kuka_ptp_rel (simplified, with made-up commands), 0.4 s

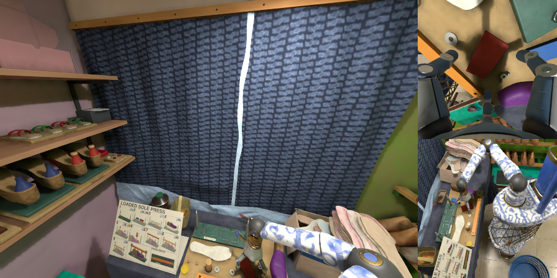R joints 82 78 70 123 91 -66 -53, 394 -161 810, 0 3 -100, 2 -100 -3, 113, tips 0 -65 147, 56 32 147, -56 32 147. Torso joints 570. Base. Head -13 21. Camera 31 130 1633, 91 -21 -36, -22 -97 0

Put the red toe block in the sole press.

PTP_REL {A1 -0.09, A2 0.49, A3 -0.60, A4 -0.31, A5 -0.64, A6 0.25, A7 -0.07}
GRIP(108.7)
SET_thumb({thumb_x 0.0, thumb_y 5.1, thumb_z 0.0})
SET_index({index_x -3.1, index_y -1.0, index_z 0.1})
SET_middle({middle_x 3.1, middle_y -1.0, middle_z 0.1})
SET_torso({t1 -0.9})
